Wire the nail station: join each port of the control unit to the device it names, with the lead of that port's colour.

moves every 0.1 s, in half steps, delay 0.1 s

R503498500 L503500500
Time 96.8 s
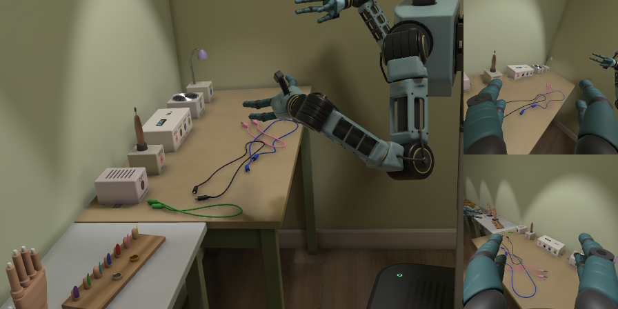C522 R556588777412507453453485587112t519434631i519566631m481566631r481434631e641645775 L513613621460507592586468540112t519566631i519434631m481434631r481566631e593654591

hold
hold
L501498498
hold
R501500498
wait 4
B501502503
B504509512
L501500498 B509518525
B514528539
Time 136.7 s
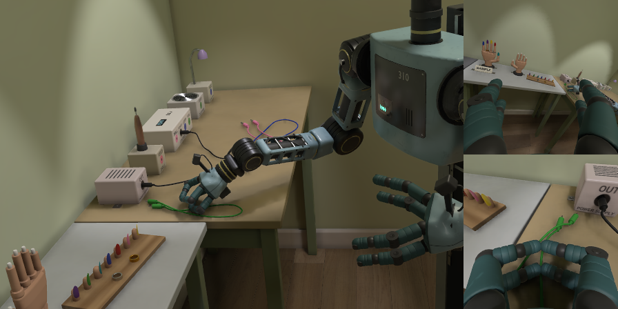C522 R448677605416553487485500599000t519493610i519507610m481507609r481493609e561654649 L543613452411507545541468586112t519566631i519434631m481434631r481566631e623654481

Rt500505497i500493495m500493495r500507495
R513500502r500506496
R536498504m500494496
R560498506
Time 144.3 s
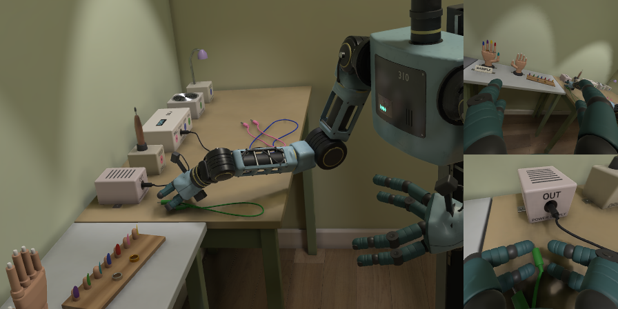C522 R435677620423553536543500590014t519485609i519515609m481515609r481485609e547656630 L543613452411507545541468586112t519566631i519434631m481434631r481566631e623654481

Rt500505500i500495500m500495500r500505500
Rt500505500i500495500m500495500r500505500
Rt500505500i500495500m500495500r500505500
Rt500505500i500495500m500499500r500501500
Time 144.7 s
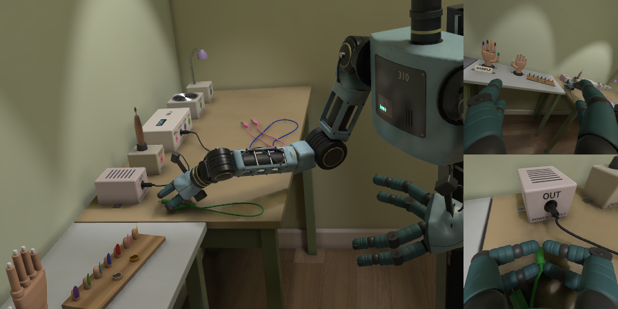C522 R435677620423553536543500590002t519491609i519509609m481510610r481490609e547656630 L543613452411507545541468586112t519566631i519434631m481434631r481566631e623654481

Rt500505500i500495500m500500499r500500499
Rt500505500i500495500
Rt500506499i500494499
Rt500505499i500493499
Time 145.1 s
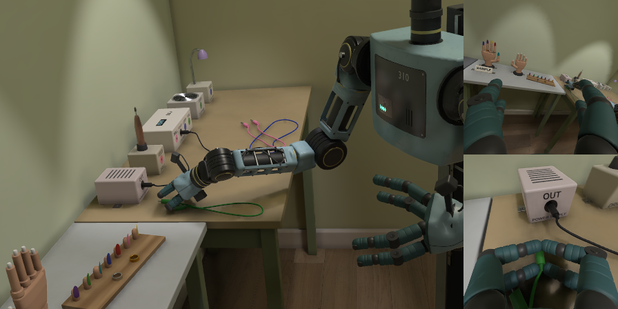C522 R435677620423553536543500590000t519495611i519507611m481511609r481490609e547656630 L543613452411507545541468586112t519566631i519434631m481434631r481566631e623654481

Rt500503497i500495496m500497498r500503498
Rt500505495i500492493m500494497r500506497
Rt500506494i500490491m500492495r500508495
Rr500507496
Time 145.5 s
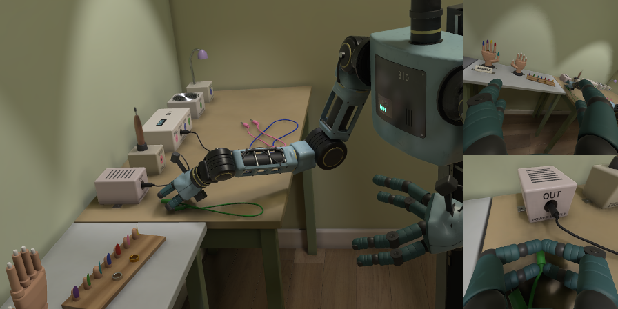C522 R435677620423553536543500590000t519496610i519506611m481510609r481491609e547656630 L543613452411507545541468586112t519566631i519434631m481434631r481566631e623654481

Ri500491493
hold
R502494501
R502486501
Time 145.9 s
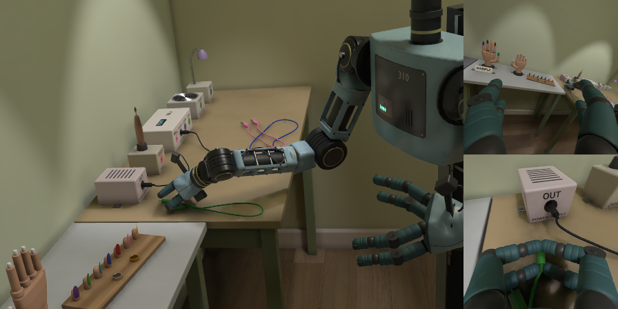C522 R435677620423553536543500590000t519496610i519506611m481510609r481491609e547656630 L543613452411507545541468586112t519566631i519434631m481434631r481566631e623654481

R502472501
R502460501
R502452501
R502452501
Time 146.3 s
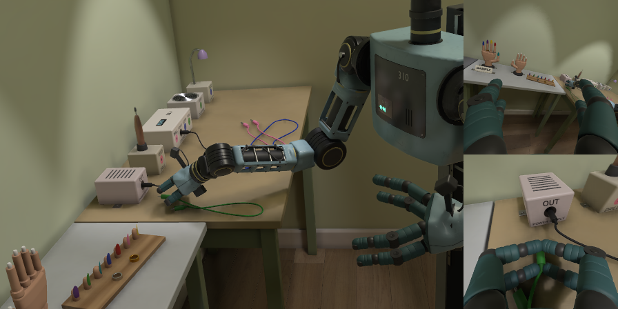C522 R435672620423553536543500590000t519496610i519506611m481510609r481491609e547655630 L543613452411507545541468586112t519566631i519434631m481434631r481566631e623654481

R502464501
hold
hold
hold
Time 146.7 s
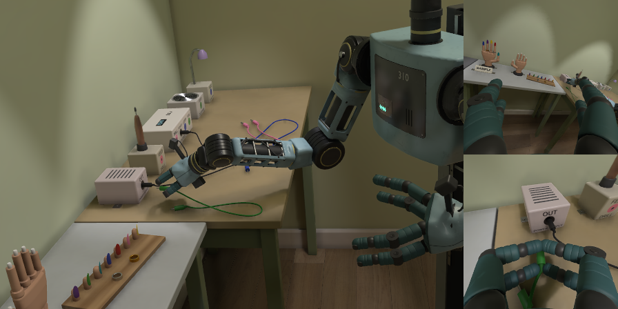C522 R435667620423553536543500590000t519496610i519506611m481510609r481491609e546655630 L543613452411507545541468586112t519566631i519434631m481434631r481566631e623654481

hold
R521484498
R541470495
R553462491e525508510
R547466492
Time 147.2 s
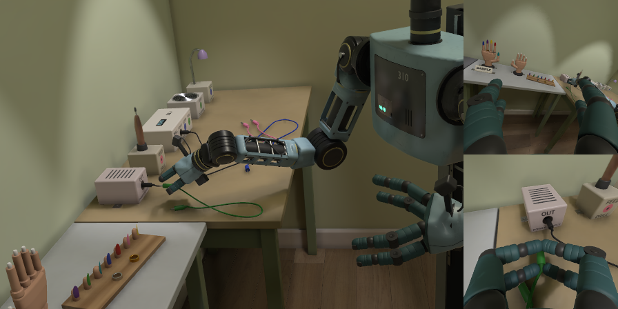C522 R439664619423553536543500591000t519496610i519506611m481510609r481491609e547656630 L543613452411507545541468586112t519566631i519434631m481434631r481566631e623654481

R532478496
hold
hold
hold
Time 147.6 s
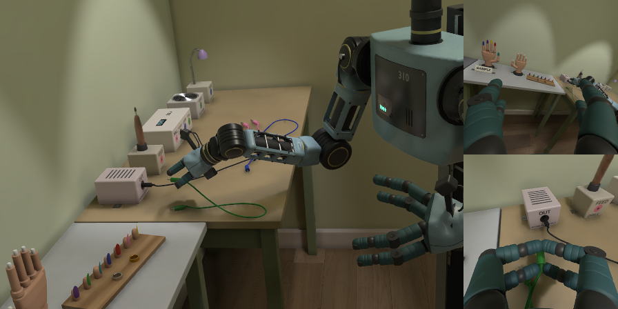C522 R444661618423553536543500590000t519496610i519506611m481510609r481491609e550657631 L543613452411507545541468586112t519566631i519434631m481434631r481566631e623654481

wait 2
B497495500
B493487500
B487477500
B482468499
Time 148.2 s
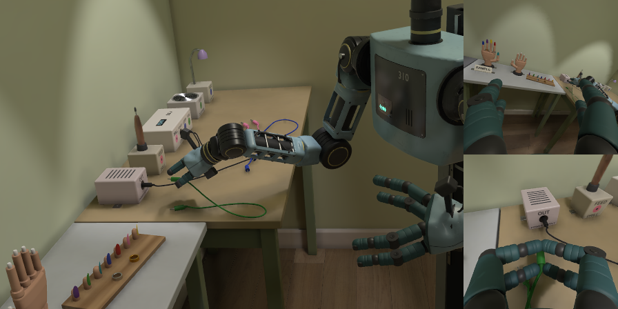C522 R444661620423553536543500590000t519496610i519506611m481510609r481491609e551657634 L543614454411507545541467585112t519566631i519434631m481434631r481566631e624654484

B477459499
R502498504 B474451499
B471446499
B468442498
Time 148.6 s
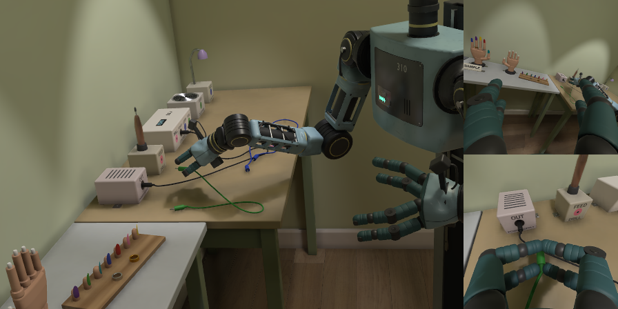C522 R448661639423553536543500590000t519496610i519506611m481510609r481491609e555657652 L547613473411507545541468585112t519566631i519434631m481434631r481566631e627654502

B466439498
B466438498
B466438499
B467440499
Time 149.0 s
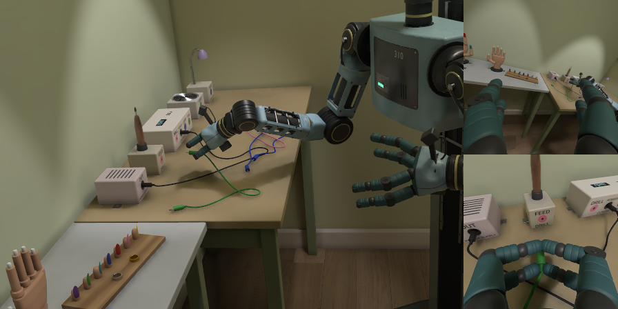C522 R453661667423553537543500590000t519496610i519506611m481510609r481491609e560657680 L552613501411507546541468585112t519566631i519434631m481434631r481566631e632654529

B469443499
B472449498
B475455499
B479463499
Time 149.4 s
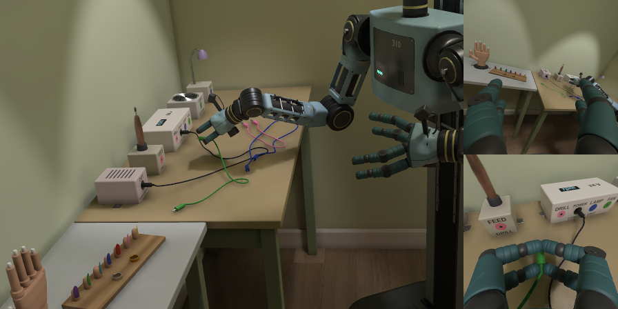C522 R459661695424553537544500590000t519496610i519506611m481510609r481491609e565657706 L556613528411507546542468585112t519566631i519434631m481434631r481566631e637654555

B484471499
B489480499
B495490500
hold
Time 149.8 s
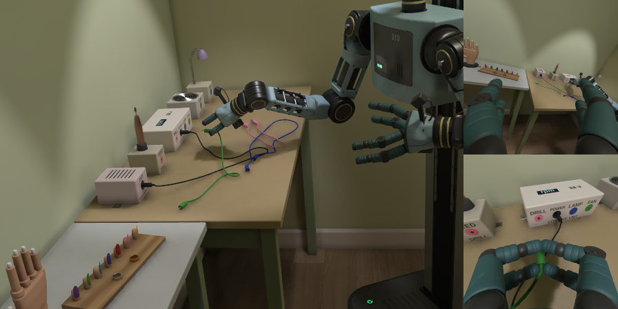C522 R462661710424553537544501590000t519496610i519506611m481510609r481491609e569657721 L559613543412507546542468585112t519566631i519434631m481434631r481566631e640654570

hold
hold
hold
hold
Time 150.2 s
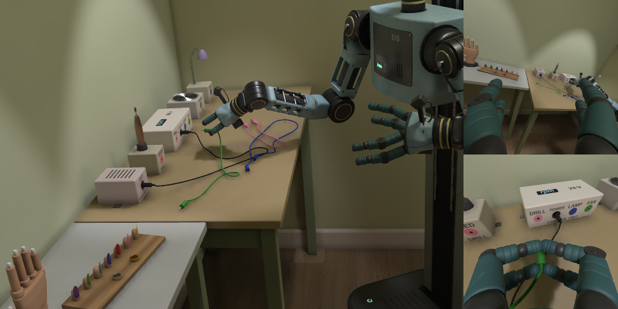C522 R462661709424553537544500590000t519496610i519506611m481510609r481491609e569657721 L559613542412507546542468585112t519566631i519434631m481434631r481566631e640654570

hold
hold
hold
R504484532498496499500
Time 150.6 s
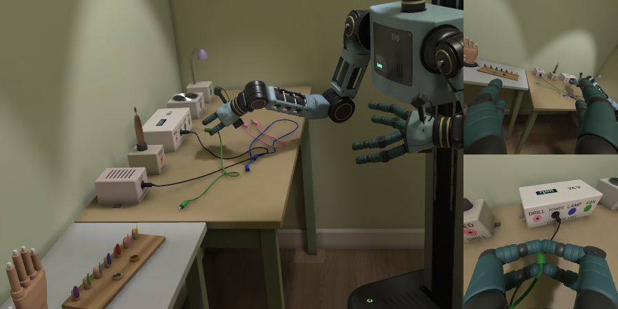C522 R462661710424553537544500590000t519496610i519506611m481510609r481491609e569657721 L559613543412507546542468585112t519566631i519434631m481434631r481566631e640654570

R507472566500494497500
R509466605500492497500
R511470626500490497500e528484581
R513478637498490499500e538480588
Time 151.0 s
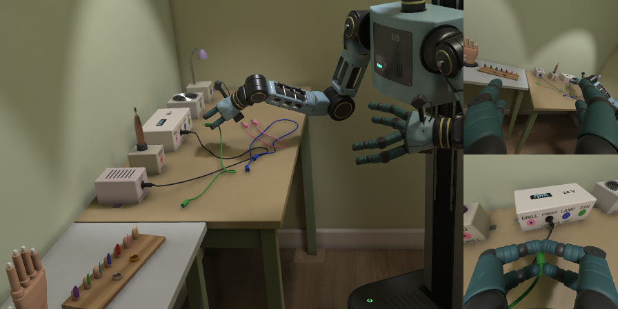C522 R463658718423554535541500591000t519496610i519506611m481510609r481491609e570656726 L559613542412507546542468585112t519566631i519434631m481434631r481566631e640654570

R514486643500490500500e543476587
R515494644500490500500e547474578
R515500644500492500500e548472571
R515506644502492501500e545468564
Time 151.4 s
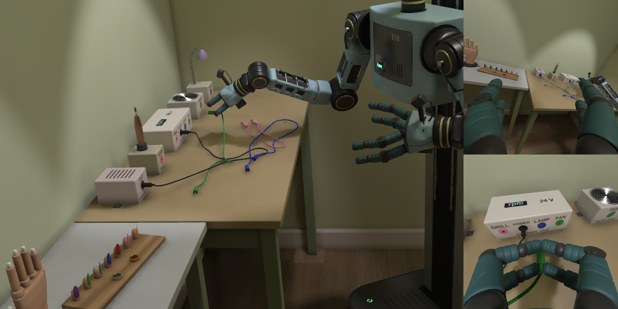C522 R464655741422555530536500593000t519496610i519506611m481510609r481491609e577652741 L559613543412507546542468585112t519566631i519434631m481434631r481566631e640654570

R515512644502492501500e541466559
R512516644502492501500e535464554
R511522643500492503500e527462551
R507528641500492503500e518460550
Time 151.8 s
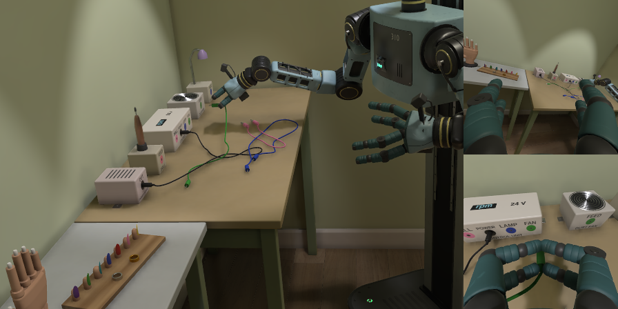C522 R466657764420555525530500595000t519496610i519506611m481510609r481491609e584647751 L559613543412507546542468585112t519566631i519434631m481434631r481566631e640654570

R505532637500492503500e509456549
R502536632502492501500
R497540621502492501500
R492542597502494501500
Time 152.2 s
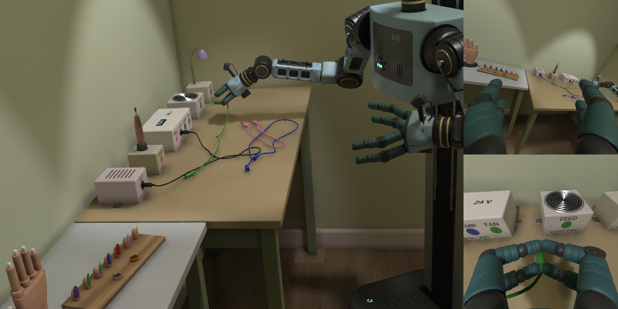C522 R467662787418554521525501597000t519496610i519506611m481510609r481491609e586639760 L559613543412507546542468585112t519566631i519434631m481434631r481566631e640654570

R487538570
R488524541500498500500
R493512517
hold
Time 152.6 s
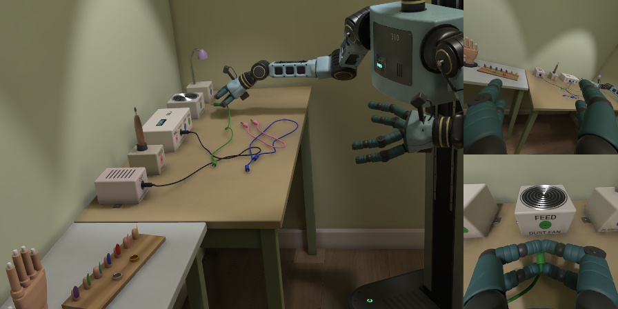C522 R465669801417553519522500597000t519496610i519506611m481510609r481491609e582634764 L559613543412507546542468585112t519566631i519434631m481434631r481566631e640654570

hold
R501500498
hold
hold
R501498498
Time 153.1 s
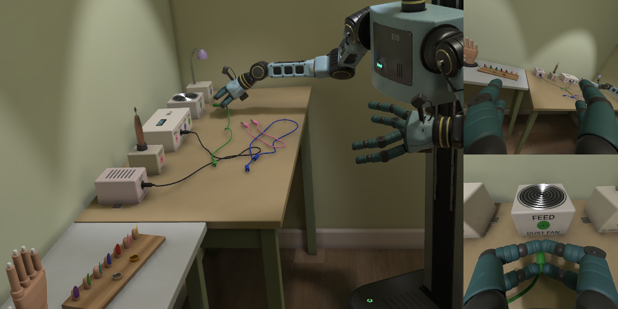C522 R464669802417553519522500598000t519496610i519506611m481510609r481491609e581634764 L559613543412507546542468585112t519566631i519434631m481434631r481566631e640654570

hold
hold
R502496497
hold
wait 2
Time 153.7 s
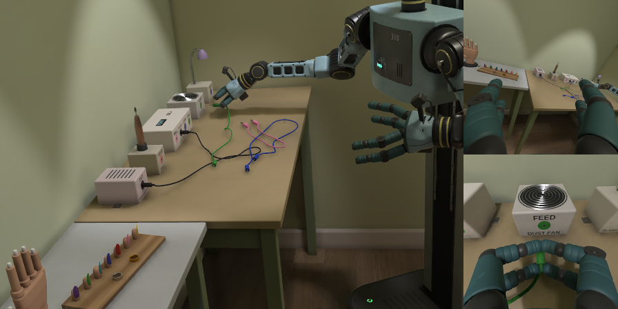C522 R464669802417553519522500598000t519496610i519506611m481510609r481491609e581634764 L559613543412507546542468585112t519566631i519434631m481434631r481566631e640654570

R493496507
R482496514
R473494517
R470496515
R469496512
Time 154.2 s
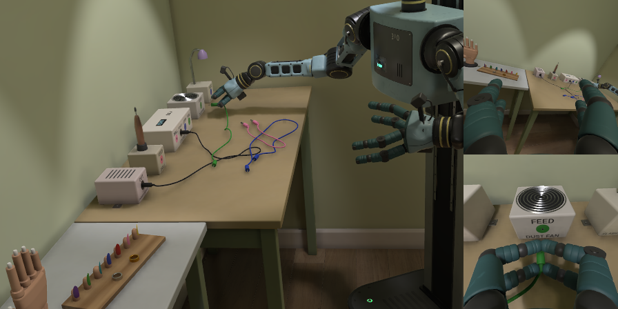C522 R462669803417553518522500598000t519496610i519506611m481510609r481491609e578633764 L559613543412507546542468585112t519566631i519434631m481434631r481566631e640654570

R470496511
R474496509
R478496506
R480500503
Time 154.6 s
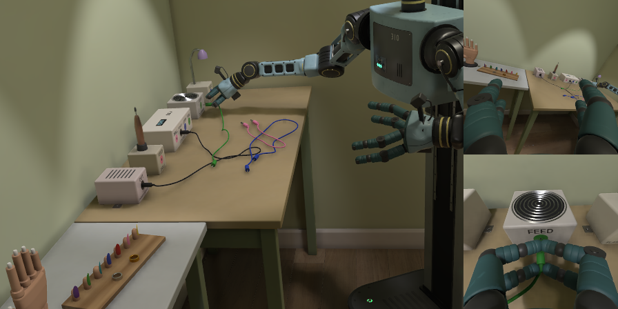C522 R456668805417553518522500598000t519496610i519506611m481510609r481491609e571631763 L559613543412507546542468585112t519566631i519434631m481434631r481566631e640654570

R482502502
R477502501r500507496
R473502503
R468504504m500492496
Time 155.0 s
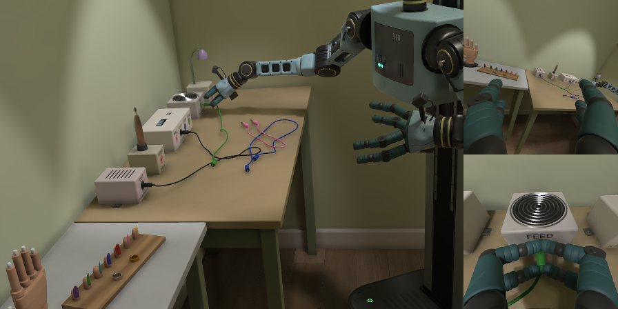C522 R455669806418554519522500598000t519496610i519506611m481510609r481491607e568630763 L560613543412507546542468585112t519566631i519434631m481434631r481566631e640654570

R465504504t500505496i500492494m500493497r500505499
R463504503t500504497i500493495m500493499r500504501
R462504502
R473504500
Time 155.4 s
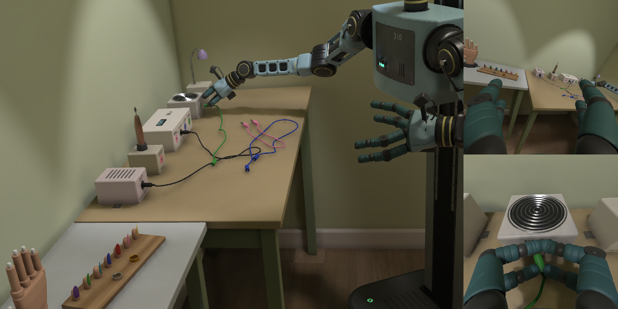C522 R451669807418554518522500598000t519496610i519506610m481509607r481493607e563629761 L560613543412507546542468585112t519566631i519434631m481434631r481566631e640654570

Rt500504499m500497499r500503499
R483502500t500505499i500492498m500496498r500504498
R490502497i500491497m500496497r500504497
R497500498t500505499
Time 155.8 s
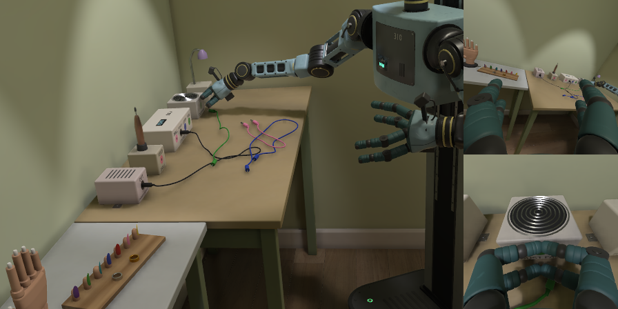C522 R451669807417552519522500597000t519496607i519507607m481506608r481494608e562629760 L561613543412507546542468585112t519566631i519434631m481434631r481566631e640654570

R501500496e512494511
hold
hold
hold
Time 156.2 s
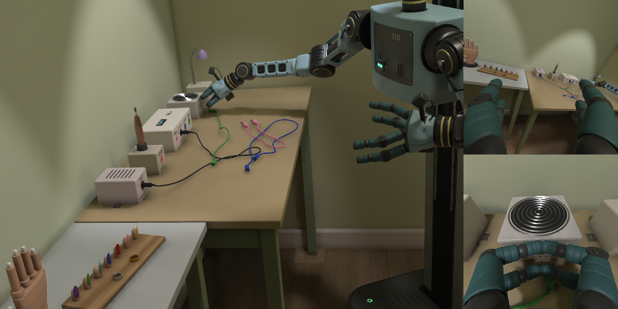C522 R451669806417552519522500597000t519497609i519507609m481506607r481494608e564629762 L560613543411507546542468585112t519566631i519434631m481434631r481566631e640654570

hold
R511498498501508498500
R524492497501516498500t500498499i500497497m500502499r500498499
R530486502501526498500t500487501i500509500m500512502r500488502
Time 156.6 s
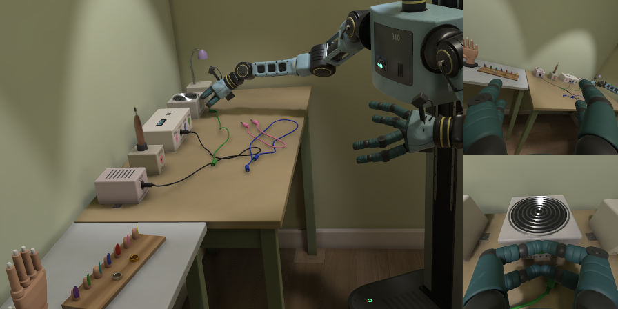C522 R451669806417553519523500597000t519497609i519507610m481506607r481494608e564629762 L560613543412507546542468585112t519566631i519434631m481434631r481566631e640654570

R530476507500534500500t500481501i500518500m500518503r500481503
R523472512500540500500t500482501i500518501m500517503
R518474513500542500500m500511501r500489501
R511474515502540501500
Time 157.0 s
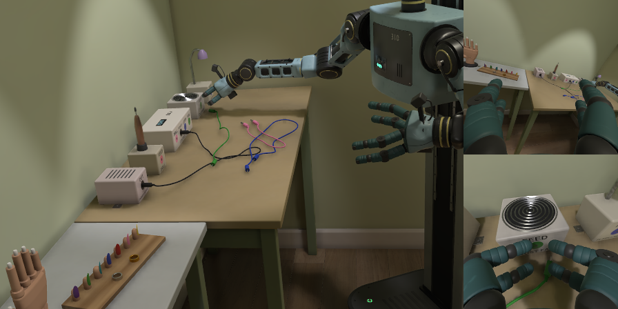C522 R456666807422553533539500592024t519479611i519520610m481521610r481480610e570632762 L559613543412507546542468585112t519566631i519434631m481434631r481566631e640654570

R508476516502536501500
R503480512502530501500
R501484508500522500500
R499490504500514500500
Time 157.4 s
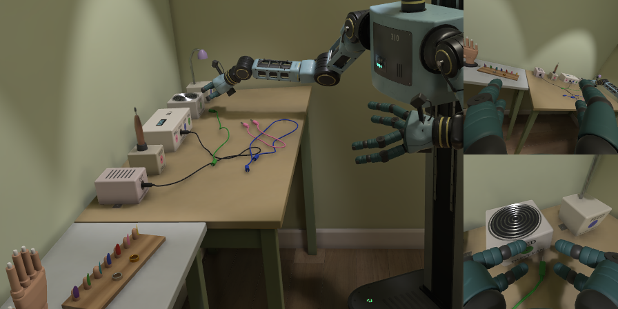C522 R457663810431553549558500582035t519475610i519526610m481526610r481475610e567636758 L559613543412507546542468585112t519566631i519434631m481434631r481566631e640654570

hold
hold
hold
hold
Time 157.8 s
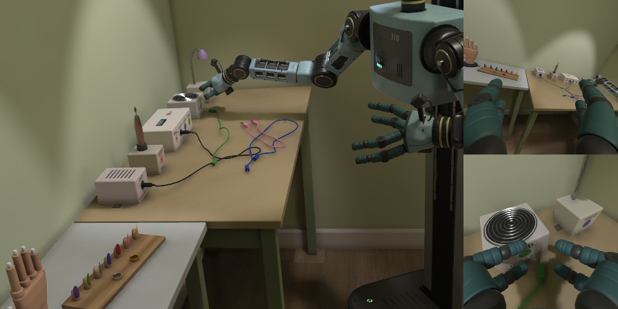C522 R457662811434553553563500578035t519475610i519526610m481526610r481474610e565637756 L559613543412507546542468585112t519566631i519434631m481434631r481566631e640654570

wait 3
R502500501
hold
hold
R503498500
hold
hold
R507524497t500509499i500491499m500496499r500509499e506504499
R510548497e506512492
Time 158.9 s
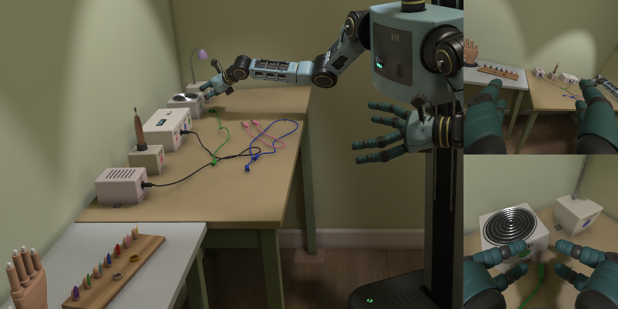C522 R457662811434553553563500578034t519475610i519526610m481526610r481475610e565637756 L559613543412507546542468585112t519566631i519434631m481434631r481566631e640654570

R510568497500502500500t500506499e505516486
R507568497t500502499m500495499e498516482
R505556496m500495500
R504540498m500497500
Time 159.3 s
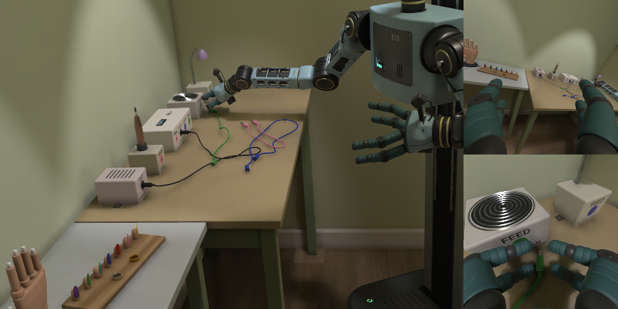C522 R458672811434553554563500577018t519483609i519517609m481521609r481483609e566639754 L559613543412507546542468585112t519566631i519434631m481434631r481566631e640654570

R504524498m500497500
R503512500
hold
hold
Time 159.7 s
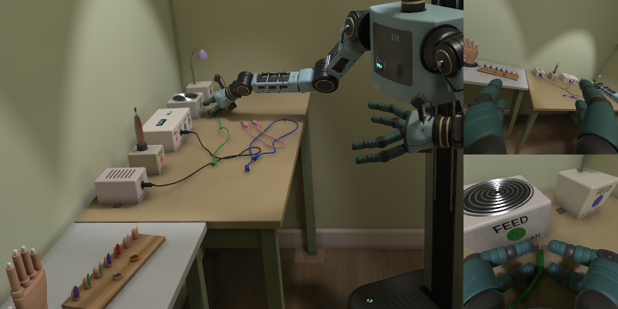C522 R458677811434553554563500577018t519483609i519517609m481517609r481483609e565640753 L559613543412507546542468585112t519566631i519434631m481434631r481566631e640654570

hold
R503496500
R504496498
R505498496
R503500495
hold
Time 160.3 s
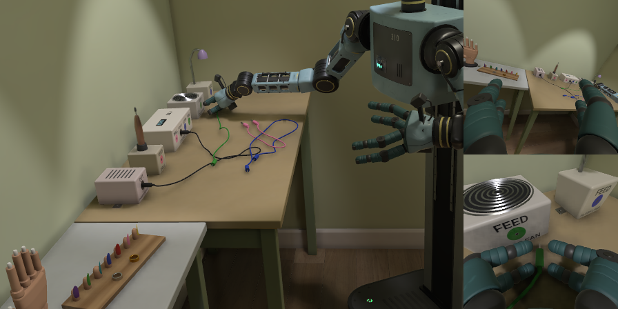C522 R459677810434553554563500577018t519483609i519517609m481517609r481483609e566640753 L559613543412507546542468585112t519566631i519434631m481434631r481566631e640654570

hold
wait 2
Rt500505500i500495500m500495500r500505500
hold
R503498500t500505500i500495500m500495500r500505500
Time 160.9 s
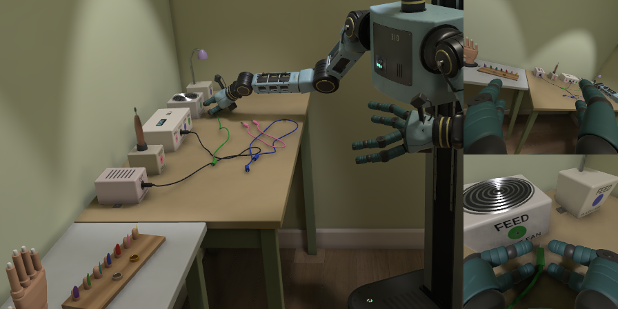C522 R459677810434553554563500577016t519484609i519516609m481516609r481484609e566640752 L559613543412507546542468585112t519566631i519434631m481434631r481566631e640654570

Rt500505500i500495500m500495500r500505500
Rt500505500i500495500m500495500r500505500
Rt500505500i500495500m500495500r500505500
Rt500505500i500495500m500501500r500500499
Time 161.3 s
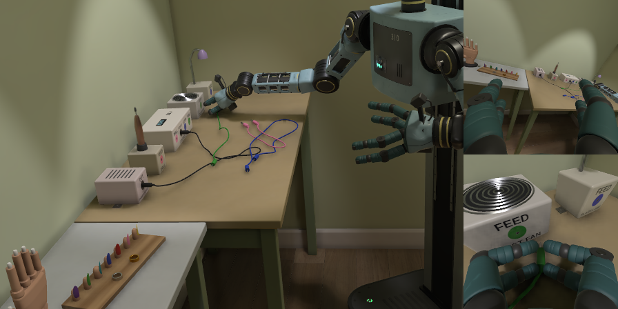C522 R459677810434553554563500577003t519491609i519510609m481510609r481490609e566640753 L559613543412507546542468585112t519566631i519434631m481434631r481566631e640654570

Rt500505500i500495499m500501499r500500499
Rt500505500i500495499
Rt500505499i500494499
Rt500505499
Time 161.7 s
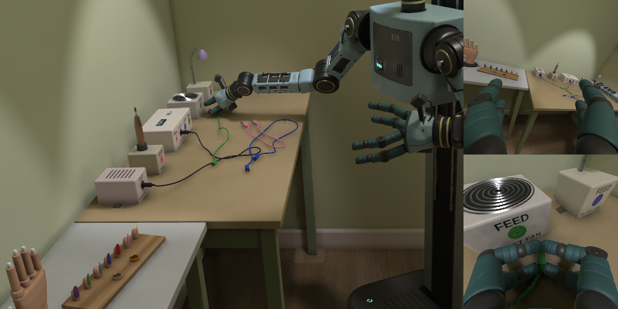C522 R459677810434553554563500577000t519495610i519507610m481511609r481490609e566640753 L559613543412507546542468585112t519566631i519434631m481434631r481566631e640654570

Rt500503499i500495498
Rt500503496i500495495m500497498r500503498
Rt500505496i500493494m500495498r500505497
R503496500t500505496i500493494m500495498
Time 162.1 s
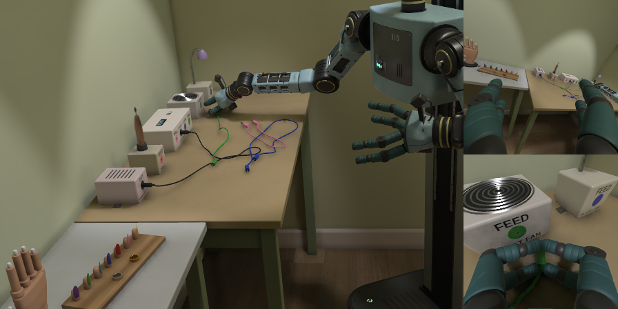C522 R459677810434553554563500577000t519496611i519507612m481511609r481490609e566640753 L559613543412507546542468585112t519566631i519434631m481434631r481566631e640654570

R503490500r500505497
R503480500t500505496i500492494m500495497r500506497
R501466498m500494496r500506496
R500456500t500506495i500491493r500507495
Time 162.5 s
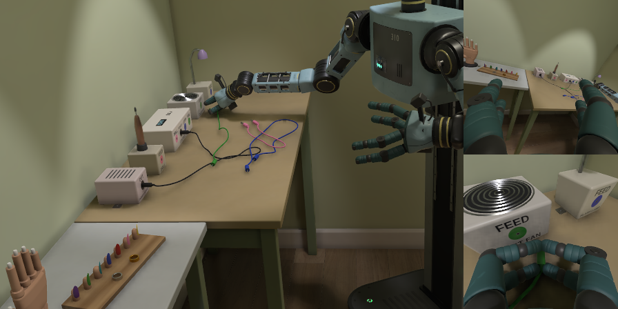C522 R459676810434553554563500577000t519496610i519507611m481510609r481491609e566640753 L559613543412507546542468585112t519566631i519434631m481434631r481566631e640654570

R500448500
R503456500
R503470500
R503486500
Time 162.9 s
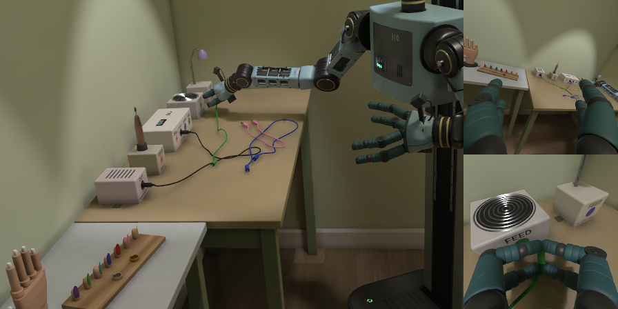C522 R459668810434553554563500577000t519496610i519507611m481510609r481491609e567639754 L559613543412507546542468585112t519566631i519434631m481434631r481566631e640654570

hold
hold
R507496497500490500500
R512494494500480500500e530488527
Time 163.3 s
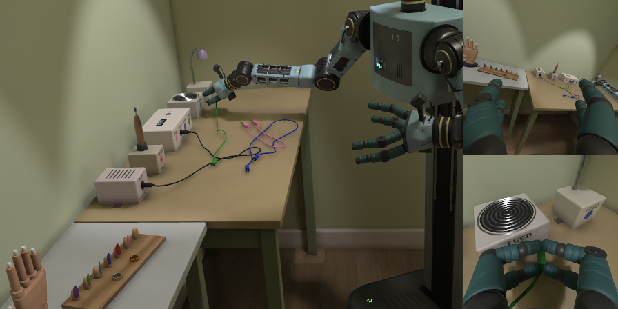C522 R459667810434553554563500577000t519496610i519507611m481510609r481491609e567639755 L559613543412507546542468585112t519566631i519434631m481434631r481566631e640654570

R518494488500468500500e546480538
R519498484500462500500e552472544
R518502481500458500500
R516506482499456502500
